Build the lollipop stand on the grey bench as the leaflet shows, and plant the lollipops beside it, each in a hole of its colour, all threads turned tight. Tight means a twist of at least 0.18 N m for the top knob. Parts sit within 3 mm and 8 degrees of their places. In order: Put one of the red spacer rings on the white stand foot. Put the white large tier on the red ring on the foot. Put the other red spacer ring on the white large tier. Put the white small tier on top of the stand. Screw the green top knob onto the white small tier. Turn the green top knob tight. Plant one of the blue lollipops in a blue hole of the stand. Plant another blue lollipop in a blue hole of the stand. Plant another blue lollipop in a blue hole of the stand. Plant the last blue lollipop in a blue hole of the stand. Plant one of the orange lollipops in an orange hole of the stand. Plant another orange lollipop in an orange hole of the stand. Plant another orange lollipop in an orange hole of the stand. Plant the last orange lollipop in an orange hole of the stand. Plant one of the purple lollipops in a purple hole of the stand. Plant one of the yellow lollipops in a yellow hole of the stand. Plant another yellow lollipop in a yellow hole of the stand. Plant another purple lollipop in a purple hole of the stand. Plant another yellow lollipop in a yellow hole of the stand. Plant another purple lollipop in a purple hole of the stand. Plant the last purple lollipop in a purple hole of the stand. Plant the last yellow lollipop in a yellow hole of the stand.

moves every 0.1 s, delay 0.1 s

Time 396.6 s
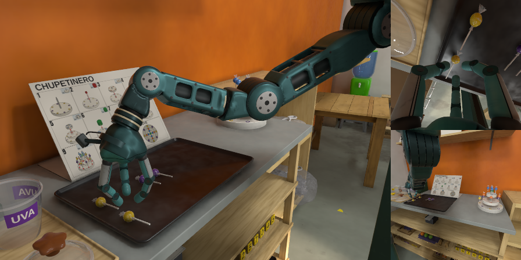C520 R463590392500600500566500575028t500477652i519511652m480511653e536544424

R500511500
R499522500500499500500
R499525500
R499521500
R500515500
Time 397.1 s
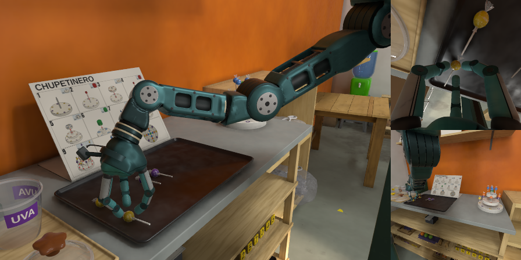C520 R462598392501600500565500576028t500477652i519511652m480511653e537545424

R501509500
R500504500
hold
hold
R500499500t500503500i498499500m503498500
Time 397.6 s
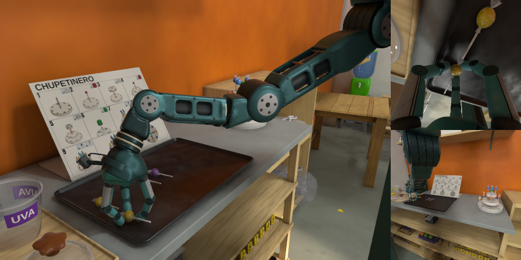C520 R462602392500600500565500576028t500477652i519511652m480511653e537546424

Rt500505500i493496500m505497500
Rt500505500i496498500
Rt500505500i496498500m505497500
Rt500501499i498499499m502499499
Rt500504498i494497497m506497497
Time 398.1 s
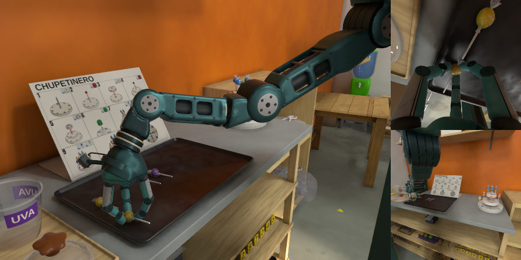C520 R462602392500600500565500576021t500481653i516509653m484509653e537546424

Rt500508496i490494495m510494494
Rt500510496i488493494m512493494
hold
hold
R501482502501500501500
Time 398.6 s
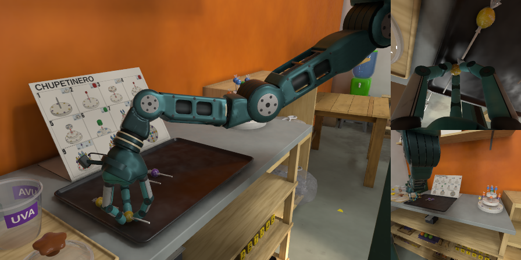C520 R462602392500600500565500576018t500482652i515509652m485509652e537546424

R503466506501500502500
R510466518502499505500
R518476530503498508500
R523482538504499509500
R526485544504499508500
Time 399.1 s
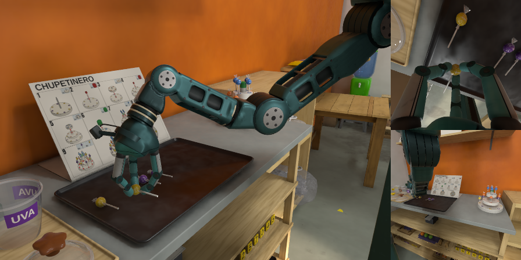C520 R466589399492600503564503577018t500482652i515509652m485509652e542554427

R526488547504499507500
R526490547504499507500
R526491548504499507500
R526492548503500507500
R525492549503500506500
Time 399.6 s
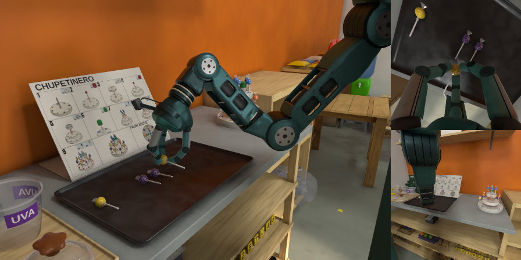C520 R479582423476597509562508578018t500482652i515509652m485509652e554570439

R525493549504500505500
R525493549505501506500
R525493548505501506500
R526493548504501506500
R526493548504501505500
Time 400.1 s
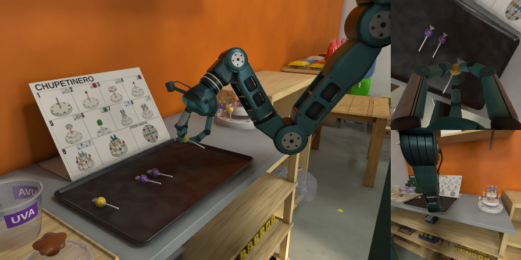C520 R494577452463592516561511579018t500482652i515509652m485509652e565578450

R526493548505502505500
R525493547506502506500
R526493547506502506500
R527493547506503505500
R528493546507503505500
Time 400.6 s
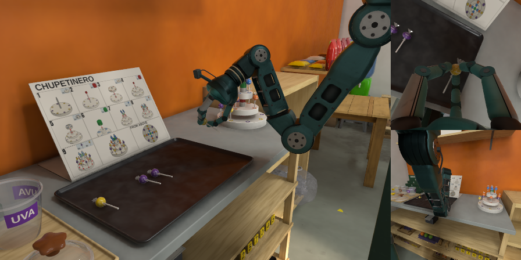C520 R508573478454585525562511578018t500482652i515509652m485509652e576582461

R528493545507503506500t500509496i490493495
R528492545507504506500
R528492545507504505500
R529493545507504505500
R530493544507504506500
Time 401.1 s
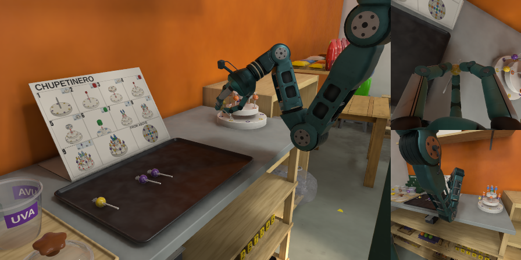C520 R523569503447575538566508575018t500482652i515509652m485509652e587584468

R531493544508505506500
R531493543508505507500
R531494543508504507500
R532494543508504507500
R533494542508505508500
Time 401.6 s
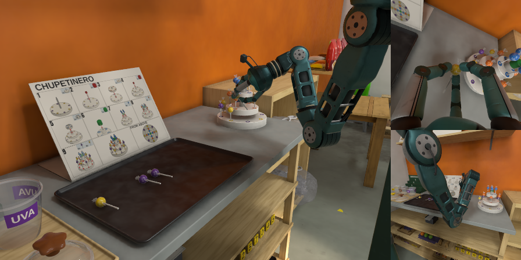C520 R540565527441562552570507571018t500482652i515509652m485509652e598584473

R533495542509505509500i490493495
R534497542509505509500i490493495
R534498542510505510500i490493495
R534501542511504511500i490493495m510493495
R533505542512504511500i490493495
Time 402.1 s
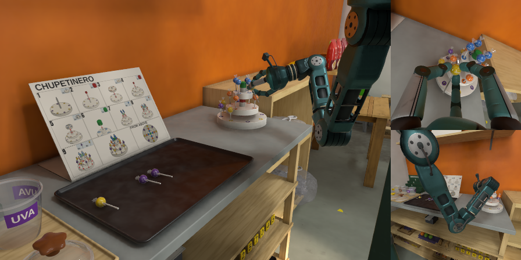C520 R556562548437543564574508567018t500482652i515509652m485509652e607584475

R531509542513504512500i490493495
R529515542514505513500i490493495
R524522539515504514500i490493495
R518530535516504514500i490493495
R511532528515504513500i490493495
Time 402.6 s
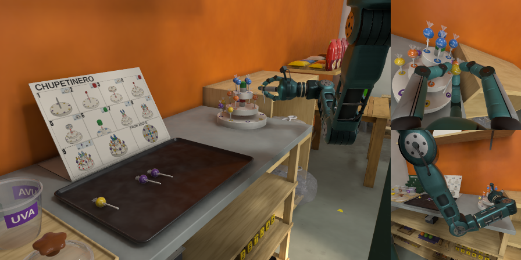C520 R573569572435506576576511564018t500482652i515509652m485509653e613584477

R505529517511503510500i491493495
R501522509507502506500i491493495
R499514503i491493495
R499506500i491492495
R500502499500500500500i491492495
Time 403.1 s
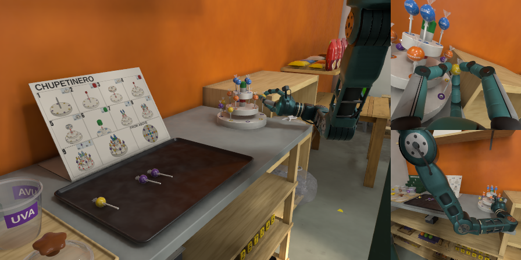C520 R575580579438486577577512563018t500482652i515509652m485509653e614582481

Ri491492495
Ri491492495
R500500500i491492495
Ri491492495
Ri491492495
R500501500i491492495
R500504501i491492495
R501505501i491492495
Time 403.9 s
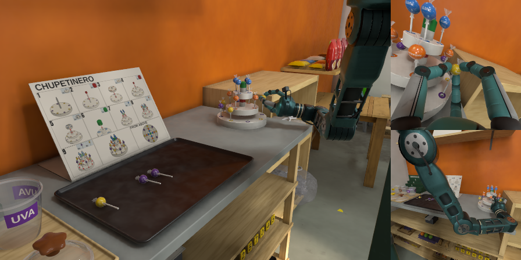C520 R575581579438486577577512563018t500482652i515509652m485509653e614582481

R500505500i491492495
R500505500i491492495
R500505499i491492495
R500506499i491492495
R500506499i491492495
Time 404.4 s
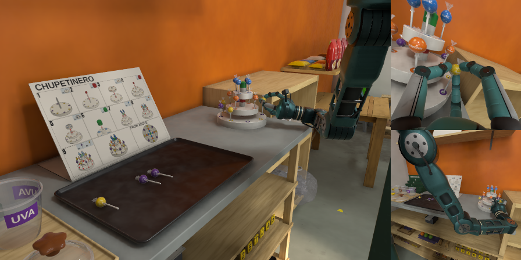C520 R576584579438486577577512563018t500482652i515509652m485509653e614581482

R500506500i491492495
R500504500i491492495
R500502500i491492495
Ri491492495
Ri491492495
Ri491492495m510493495
Rt500505497i495496497m506496497
Rt500501500i499500500m501500500
